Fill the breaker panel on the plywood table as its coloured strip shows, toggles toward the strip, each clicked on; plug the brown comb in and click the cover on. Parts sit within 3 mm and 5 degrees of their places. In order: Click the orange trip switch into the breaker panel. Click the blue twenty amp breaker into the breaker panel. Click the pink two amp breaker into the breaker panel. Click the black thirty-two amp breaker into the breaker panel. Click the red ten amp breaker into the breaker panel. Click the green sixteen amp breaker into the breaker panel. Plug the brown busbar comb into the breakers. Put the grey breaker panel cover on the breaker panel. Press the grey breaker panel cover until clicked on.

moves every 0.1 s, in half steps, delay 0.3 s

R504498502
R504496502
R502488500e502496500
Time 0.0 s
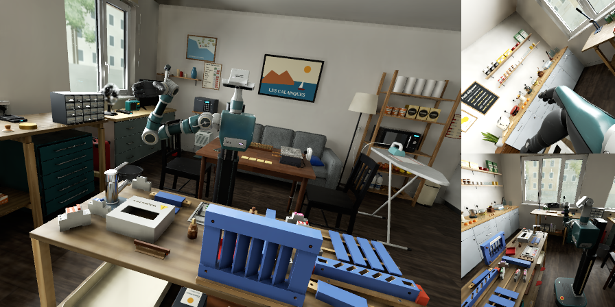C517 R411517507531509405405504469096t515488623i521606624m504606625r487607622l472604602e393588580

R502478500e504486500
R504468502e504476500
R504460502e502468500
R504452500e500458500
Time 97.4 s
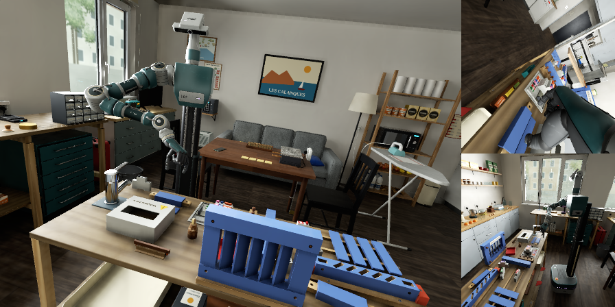C517 R447602493495594466599500486043t515507624i515586625m506544574r490540566l479539559e346537521

B492462501
B493466501
B494470500
B495475500
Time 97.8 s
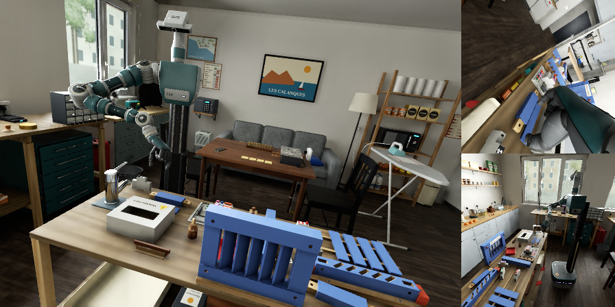C517 R427602497495594466599500486043t515507624i515586625m506544574r490540566l479539559e327537525

B496481500
B498487500
B499493500
hold
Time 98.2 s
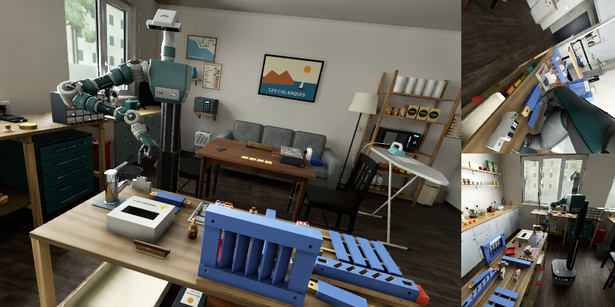C517 R414602500495594466599500486043t515507624i515586625m506544574r490540566l479539559e314537528

hold
hold
hold
hold
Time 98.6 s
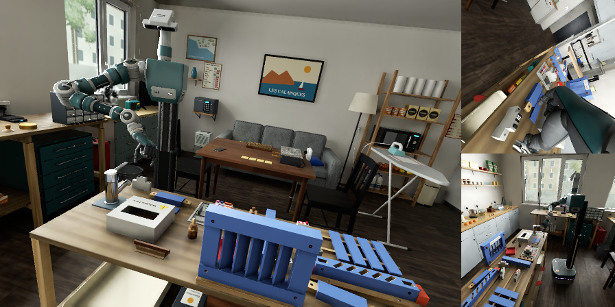C517 R411602501495594467599500486043t515507624i515586625m506544574r490540566l479539559e310537528

R498490504
R496486503
R496510503
R498540504
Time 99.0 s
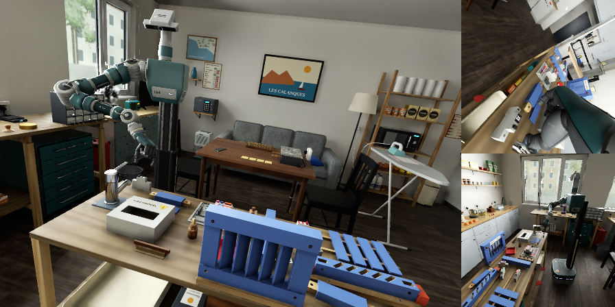C517 R411602501495594466599500486043t515507624i515586625m506544574r490540566l479539559e310537528

R500544502
R502528502
R502512502498500500500
hold
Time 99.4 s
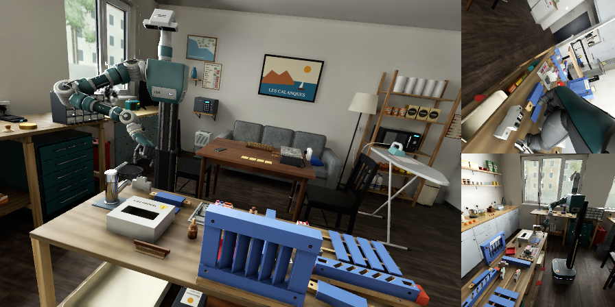C517 R410604501495594467599500486043t515507624i515586625m506544574r490540566l479539559e309538530

hold
hold
hold
R500522498
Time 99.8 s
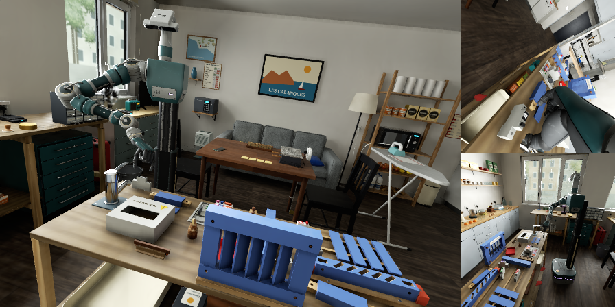C517 R410608501495594466599500486043t515507624i515586625m506544574r490540566l479539559e310540531

R499546492502500502500
R499556494
R500548498
R500536502
R502522502
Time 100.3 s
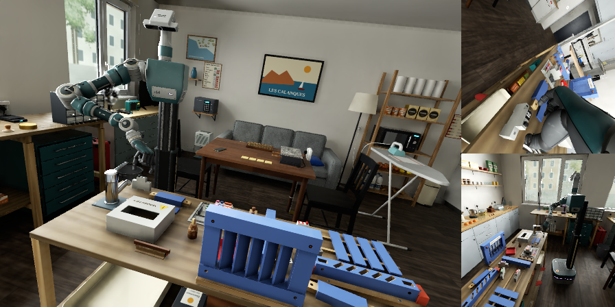C517 R409613500495594466599500486043t515507624i515586625m506544574r490540566l479539559e311542531

R502512502
hold
hold
Rt500505500i500497500
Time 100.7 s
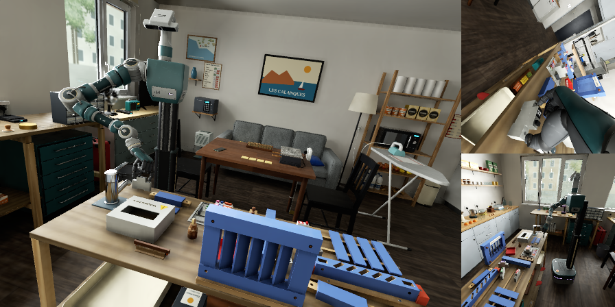C517 R409621500495594467599501486043t515507624i515586625m506544574r490540566l479539559e312545532

Rt500510500i500492500
Rt500513500i500488500
Rt501511500i500488500
Rt501509500i500489500
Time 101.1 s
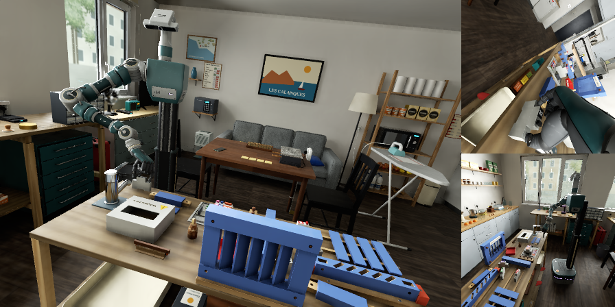C517 R409622500495594467599501486039t515510624i515585625m506544574r490540566l479539559e312546533

Rt500499500i500497500
Rt500506499i501492498m500500498r500500498l500500499
Rt501513497i502486496m500500497r500500497l500500497
Rt501516497i502485497m500500497r500500497l501500497
